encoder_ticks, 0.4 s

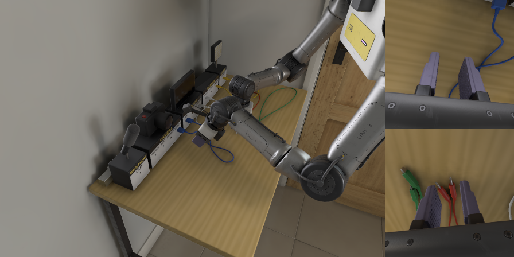R joints 21 14 -52 99 26 -100 -32, 395 -51 827, 0 0 -100, 100 -8 0, 30. L joints 18 17 -33 100 14 -77 19, 524 120 880, 48 -14 -87, -29 -96 0, 30. Torso joints 532. Base. Camera 413 824 1493, 15 -77 -62, -98 -17 -2
2285,2212,1461,3169,2340,911,1683,30,2247,2237,1668,3190,2209,1173,2262,30,532,0,0,2048

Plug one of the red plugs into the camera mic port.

2282,2196,1447,3101,2323,970,1671,16,2247,2236,1668,3190,2209,1173,2262,30,532,0,0,2048
